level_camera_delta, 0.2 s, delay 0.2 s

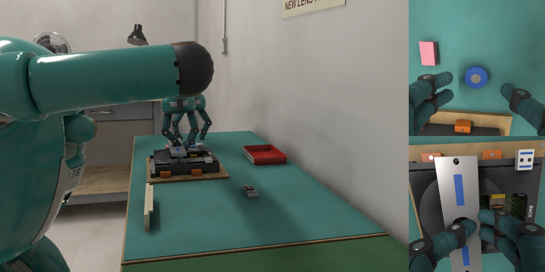R -62 250 863, 7 100 0, 98 -7 18, 1, tips 0 -9 144, 12 9 146, -12 8 146. L -44 274 1038, -4 100 -3, 98 4 17, 55, tips 0 37 145, 12 -36 146, -12 -36 147. Base. Camera 324, 0 26 97, 100 0 0

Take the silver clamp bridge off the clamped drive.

R500494500500500500499t500534475i500471483m500470482 L500500500500500500501t500501500i500500500m500499500 B500500500
